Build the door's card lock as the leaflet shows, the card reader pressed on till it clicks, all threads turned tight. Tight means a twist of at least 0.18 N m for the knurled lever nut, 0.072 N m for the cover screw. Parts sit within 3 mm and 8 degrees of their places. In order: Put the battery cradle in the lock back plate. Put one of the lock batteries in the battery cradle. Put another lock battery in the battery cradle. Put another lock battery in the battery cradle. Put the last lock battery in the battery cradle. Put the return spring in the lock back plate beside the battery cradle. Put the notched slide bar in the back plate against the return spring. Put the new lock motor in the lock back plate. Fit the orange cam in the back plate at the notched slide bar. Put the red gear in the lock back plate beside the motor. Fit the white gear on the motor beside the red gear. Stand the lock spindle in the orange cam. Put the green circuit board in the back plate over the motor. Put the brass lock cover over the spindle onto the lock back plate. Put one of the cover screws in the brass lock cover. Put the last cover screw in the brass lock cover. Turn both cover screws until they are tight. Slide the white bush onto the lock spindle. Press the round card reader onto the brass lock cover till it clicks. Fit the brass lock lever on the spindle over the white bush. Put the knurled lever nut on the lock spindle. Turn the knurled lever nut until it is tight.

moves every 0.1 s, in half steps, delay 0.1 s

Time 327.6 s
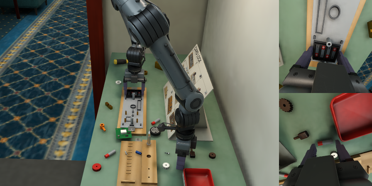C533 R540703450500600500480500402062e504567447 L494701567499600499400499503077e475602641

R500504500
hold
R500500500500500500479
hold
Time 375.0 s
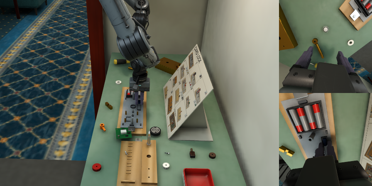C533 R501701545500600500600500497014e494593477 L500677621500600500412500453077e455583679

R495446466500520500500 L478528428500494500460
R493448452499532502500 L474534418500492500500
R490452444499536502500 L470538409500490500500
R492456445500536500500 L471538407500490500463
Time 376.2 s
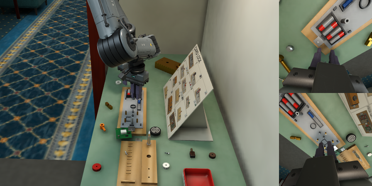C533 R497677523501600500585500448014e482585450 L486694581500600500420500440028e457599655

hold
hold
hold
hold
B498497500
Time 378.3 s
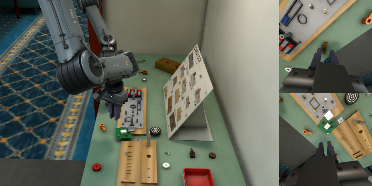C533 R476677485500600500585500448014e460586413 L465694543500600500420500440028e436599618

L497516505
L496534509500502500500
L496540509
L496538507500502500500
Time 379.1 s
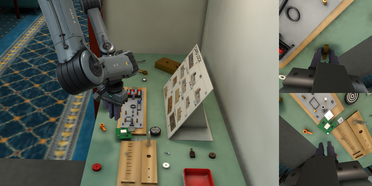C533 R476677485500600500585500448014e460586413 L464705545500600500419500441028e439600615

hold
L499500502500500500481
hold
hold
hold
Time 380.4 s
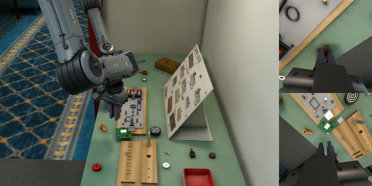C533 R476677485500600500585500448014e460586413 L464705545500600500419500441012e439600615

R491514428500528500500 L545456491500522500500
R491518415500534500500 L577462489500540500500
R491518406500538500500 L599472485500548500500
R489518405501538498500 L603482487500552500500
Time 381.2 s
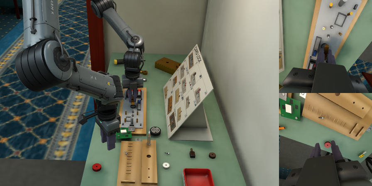C533 R471684450500600500551500414036e445570392 L495694540500600500400500493012e457600606

R487518406500538500500 L516516499500510500500
R487518406500536500500
R488520409500536500500 L499500502
R488520407500538500500
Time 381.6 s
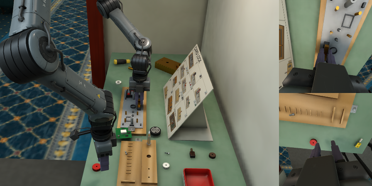C533 R468689426499600500521500402036e439560386 L501697540500600500400500504012e462599603

R490518408501538498500
R489518405501536498500
R488520407500536500500
R490518412500536500500
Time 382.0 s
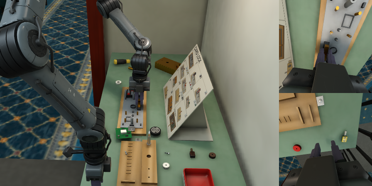C533 R466693408500600500496500400036e437557384 L501697539500600500400500503012e462599603

R490514430500528500500
R494510450498520499500
R497506474
R499502493500502500500
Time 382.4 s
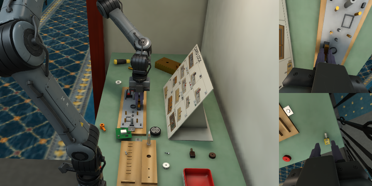C533 R463696392500600500474500403036e435557384 L501697539500600500400500503012e462599603

hold
hold
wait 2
R501500503
hold
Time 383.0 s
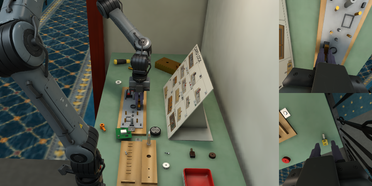C533 R463696392500600500473500404036e435557384 L501697539500600500400500503012e462599603

hold
hold
L500502500
L500506500
L500508500
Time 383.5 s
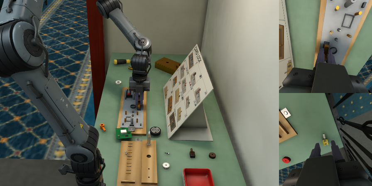C533 R463696392500600500473500404036e435557384 L501697539500600500400500503012e462599603

L500508500
L500508500
L501510498
L500510500502500501500
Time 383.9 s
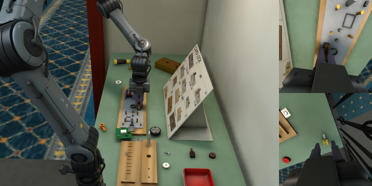C533 R463696392500600500473500404036e435557384 L501699539500600500400500503012e463599603

L500508500
L500506500
hold
hold
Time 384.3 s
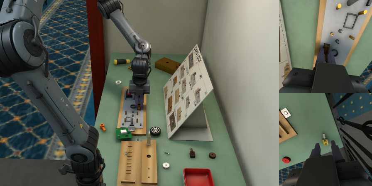C533 R463696392500600500473500404036e435557384 L501701539500600501400500503012e463599601

R497514501 L500502500500500500510
R494528504499498502500 L500502500500500500504
R494532504
R499530502
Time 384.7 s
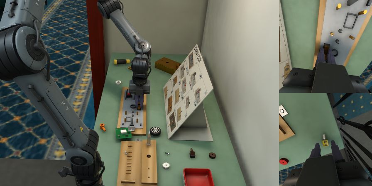C533 R462700392499600500474500403036e435560385 L501701539500600500400500503012e463599602

R500526500e510520512
R499520502
R500512500
hold
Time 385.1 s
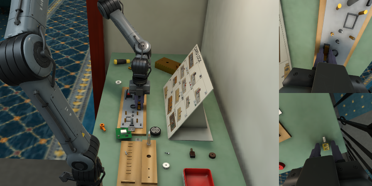C533 R462705393500600500474500403036e437565388 L501701539500600500400500503016e463600601

hold
R500500500500500500480
hold
hold
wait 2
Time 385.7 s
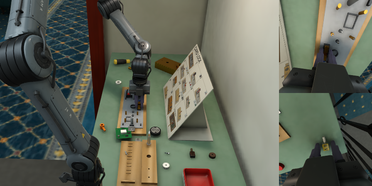C533 R462706393500600500474500403031e437565388 L501701539500600501400500503016e463600601

hold
hold
R500498500500500500495
hold
hold
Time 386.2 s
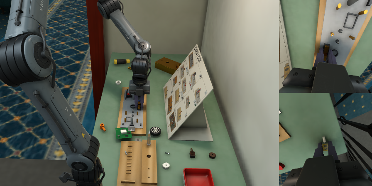C533 R462706393500600500474500403019e437565388 L501701539500600501400500503016e463600601

hold
hold
hold
R499500497
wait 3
R502480505500498500500 L499480502
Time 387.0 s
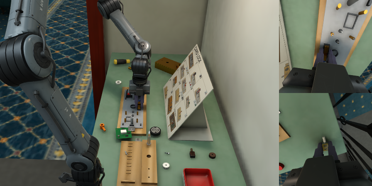C533 R462706392500600500474500403019e437565388 L501701539500600501400500503016e463600601

R504462518500492500500 L501462507500496500500
R511462546500480500500 L506452523500488500500e488496528
R516474580500468500500 L511450541500478500500
R520484599500460500500 L514456556500472500500
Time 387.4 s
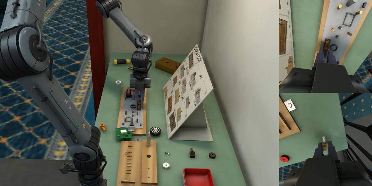C533 R464699399500600500485500401019e436560385 L502692542500600500400500497016e462599605

R520488602500458500500 L513462558500468500500
R523488601500458500500 L513466558500468500500
R520488604502456501500 L515466559500468500500
R520490604502456501500 L515466559500468500500
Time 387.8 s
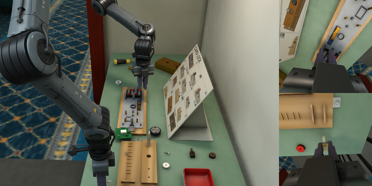C533 R469696422500600499517499401019e439563387 L505684555500600500404500473016e455599612

R520490602500458500500e531534527 L513468554500470500500
R523488601500458500500e536534531 L511476541500476500500
R522488603500458500500e536538536 L508484529502484501500
R520490602500456500500 L503492513502492501500
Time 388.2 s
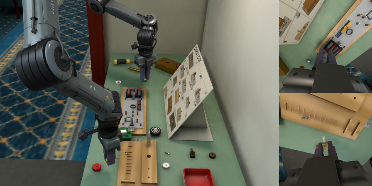C533 R474693447500600500552500414019e447573395 L508677567500600500412500453016e451598616

R520490602500456500500 L501498503
R520488602500458500500
R520488602500458500500
R520488602500458500500
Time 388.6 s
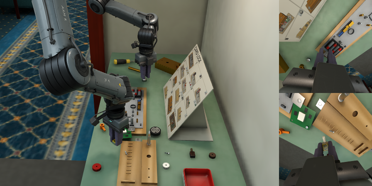C533 R479690470500600500577500436019e456582406 L508677567500600500412500452016e451598616

R522490603500458500500e554534572
R520490602500458500500
R523488601500458500500
R520490602499456502500
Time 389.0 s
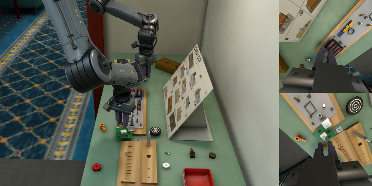C533 R484688492500600500593500464019e467589423 L508677567500600500412500452016e451598616

R520494602499458502500
R519516592500462500500
R515538577500468500500
R509546545500480500500
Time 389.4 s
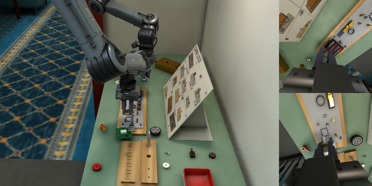C533 R488690511500600499600500491019e474592439 L508677567500600501412500452016e451598616

R504544518503492499500
R500528500
hold
R500500500500500500500
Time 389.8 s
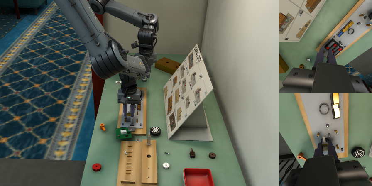C533 R489698515500600500600500497019e476593447 L508677567500600500412500452016e451598616

hold
hold
R500504500
R497506501
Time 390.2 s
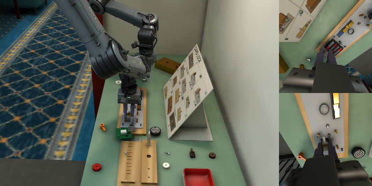C533 R489698515500600500600500497019e475593447 L508677567500600500412500452016e451598616

R497508501
R497508501
R500508500
R500508500
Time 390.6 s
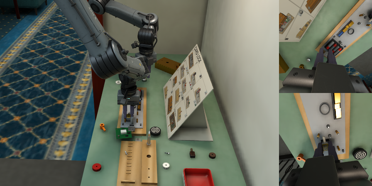C533 R489699515500600500600500497019e475594448 L508677567500600500412500452016e451598616

R500508500
R500508500e506498510
hold
hold
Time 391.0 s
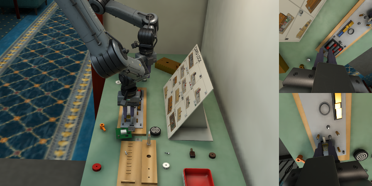C533 R489701515500600500600500497019e476593449 L508677567500600500412500452016e451598616

hold
R500500500498500499510
R500500500498500499504
hold
hold
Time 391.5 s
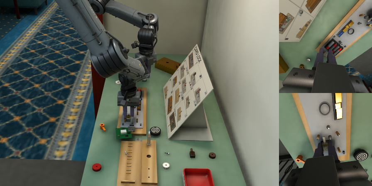C533 R489701515500600499600500497019e476593450 L508677567500600500412500452016e451598616

hold
hold
hold
R500480500 L485506481500500500520
R499458497500500500525 L470512458
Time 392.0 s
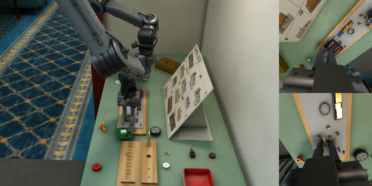C533 R489701515500600499600500497023e476593449 L508677567500600501412501452016e451599615

R494444481 L454518435
R488442462 L446520424500502500500
R475460438 L439522416
R465484418 L437524415
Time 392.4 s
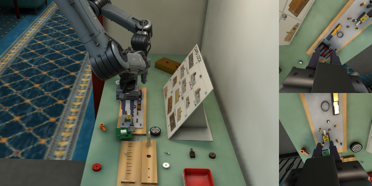C533 R487690511501600499600499497033e476592441 L499680554500600501412500453036e448601612

R461502409 L437524415498502499500
R462510407 L439524416
R463514410e477468421 L441522417
R463514410 L440522414
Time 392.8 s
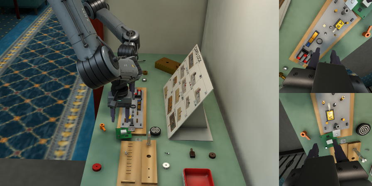C533 R479689493500600499600500497048e470587423 L485686536500600500411500454036e446602606

R465514409502500501500 L439524416500502500500
R463514410 L439524416
R463514408 L441522417
R464514411 L444520420
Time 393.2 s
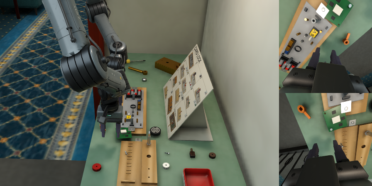C533 R470692470500600500600500497048e461577404 L469692515500600500411500455036e449605592

R464514411 L454518436499502502500
R466514416 L466512456
R472510435e481472470 L484506479
R482508455
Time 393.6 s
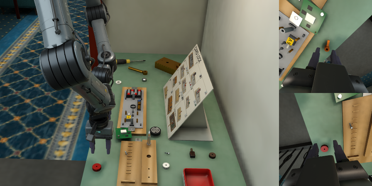C533 R463695453500600500600500497048e455572397 L461695503500600500411500455036e449605584

R493504479
L499500502
hold
R500500500 L500500500
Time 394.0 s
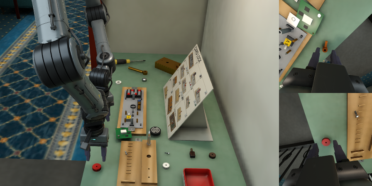C533 R460696447500600500600500497048e454569394 L460695502500600500411500455036e449605583

L500502500
L497514505
L497526510501498498500
L497532510
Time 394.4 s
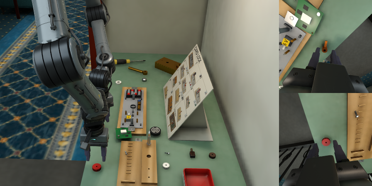C533 R460696447500600500600500497048e454569394 L460697503500600500411500455036e449605583

L498530504
L499526502
L500522500
L500512500
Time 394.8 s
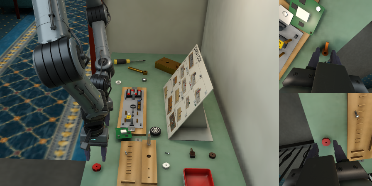C533 R460696447500600500600500497048e454569394 L459704504500600501411501455036e451605581

L500504500
hold
L500500500498500499479
hold
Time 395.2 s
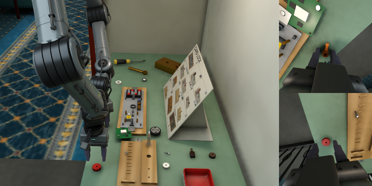C533 R460696447500600500600500497048e454569394 L460705504500600500411500455036e451605581

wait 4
L500500500500500500494
hold
hold
L503478504501496503500
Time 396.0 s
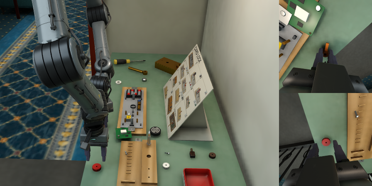C533 R460696447500600500600500497048e454569394 L460705504501600500411500455019e451605581

L510458512501490503500
L530454533500472500500e488502546
L551460555501454498500
L564464568500444500500
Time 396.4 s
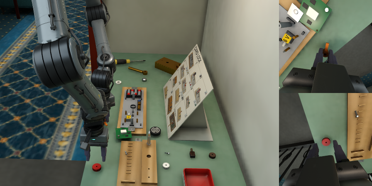C533 R460696447500600500600500497048e454569394 L462698507500600500416500445019e449605587

L567468572500440500500
L570474575500438500500
L570484575500436500500
L568508574503438499500
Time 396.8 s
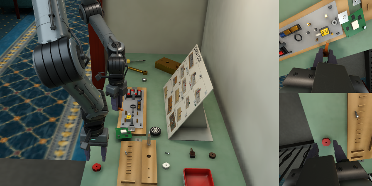C533 R460696447500600500600500497048e454569394 L477690523500600499449499414019e440605598

L564528568503442499500
L552530553500454500500
L535522538498468499500
L518512518501482498500
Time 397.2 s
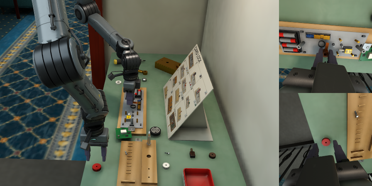C533 R460696447500600500600500497048e454569394 L491694537499600500489500401019e436605598

L506504505
hold
L500498500
hold
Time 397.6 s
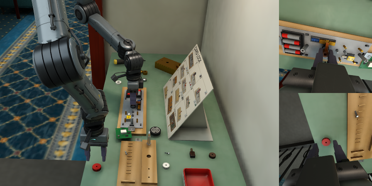C533 R460696447500600500600500497048e454569394 L493696540500600500497500400019e436605598

L500504500
L500508500
L500510500
L500510500
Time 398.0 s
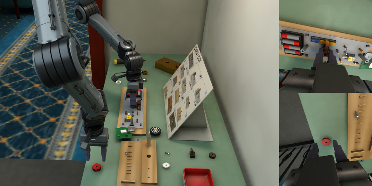C533 R460696447500600500600500497048e454569394 L493697540500600500497500400019e437605598

L500510500
L498510499
L498510499
L500510500
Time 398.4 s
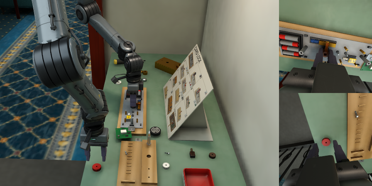C533 R460696447500600500600500497048e454569394 L493699540500600500497500400019e438605598

L500506500
hold
hold
R501514494 L500500500500502500510
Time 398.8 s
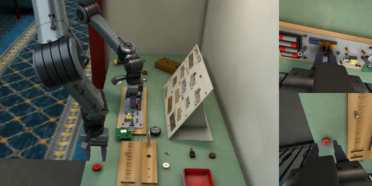C533 R460696447500600500600500497048e454569394 L493700540500600500497500400019e438605598

R501528489 L500500500500502500504
R500532491
R498532495
R499528497
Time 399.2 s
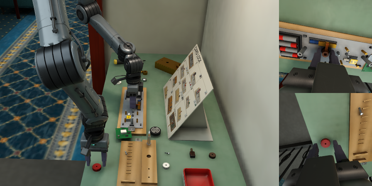C533 R460702445500600500600500497048e454571396 L493700540500600500496500400029e438605598

R500522500
R501512498
hold
hold
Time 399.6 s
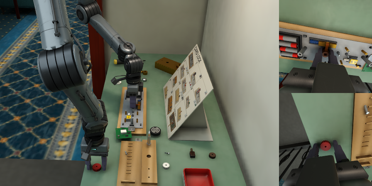C533 R460706445500600500600500497048e454574398 L493700540500600500496500400023e438605598

R499500502500500500480
hold
hold
hold
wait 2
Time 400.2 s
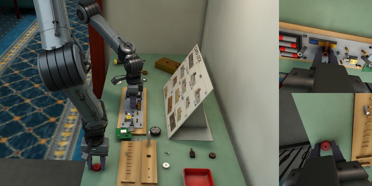C533 R460706445500600500600500497031e454574398 L493700540500600500496500400023e438605598

hold
R500500500500500500497
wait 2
R501480503 L502478501
R504462513 L504454506
R512464539 L513446531
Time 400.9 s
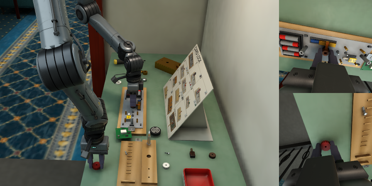C533 R460703446500600500600500497030e454573397 L494697540500600500496500400023e437605598

R519472570e523514521 L525446562
R523480592e529526535 L535450582
R524486595e529536546 L539456587
R524488595e528540552 L539460587
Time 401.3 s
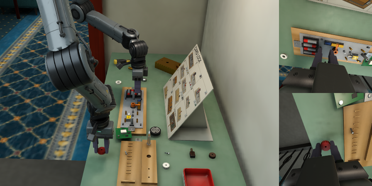C533 R465697464500600500600500497030e459577403 L501684556500600500496500400023e429604600

R526488596e528540556 L537462586
R524490595e525538562 L531470572e500504473
R524490595 L522480549e505502480
R524490595 L512490524500498500500e505500489
